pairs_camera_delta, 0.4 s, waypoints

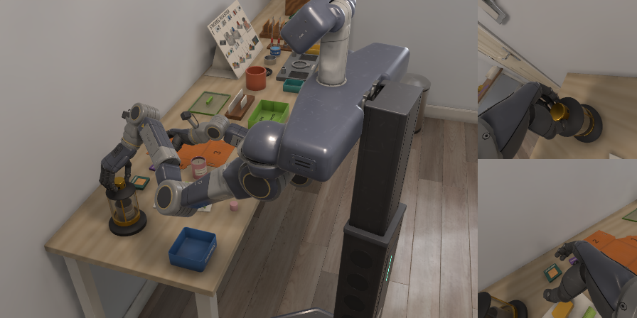R -268 -21 1631, -70 71 11, -41 -52 75, 72, tips 15 3 124, 24 90 125, 7 91 126, -10 40 66, -22 39 59. L -372 70 1475, 4 81 59, 86 -32 39, 32, tips 16 -24 124, 21 -71 125, 4 -71 125, -12 -67 122, -28 -69 109. Base. Camera 1882, -4 -81 -59

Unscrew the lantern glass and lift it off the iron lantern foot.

R: position x=+0 y=+0 z=+0 grip=-1 thumb thumb_x=+0 thumb_y=+0 thumb_z=+0 index index_x=+0 index_y=+0 index_z=+0 ring ring_x=+0 ring_y=+0 ring_z=+0 little little_x=+1 little_y=+0 little_z=-2 | L: position x=+0 y=+0 z=-1 rotation rx=-1.5 ry=-27.0 rz=-19.7 grip=+1 thumb thumb_x=+0 thumb_y=+1 thumb_z=+0 index index_x=+0 index_y=-1 index_z=+0 middle middle_x=+0 middle_y=-2 middle_z=+0 ring ring_x=+0 ring_y=-1 ring_z=+0 little little_x=+0 little_y=-2 little_z=+0 | base forward=+0 left=+1 turn_left=+0.0
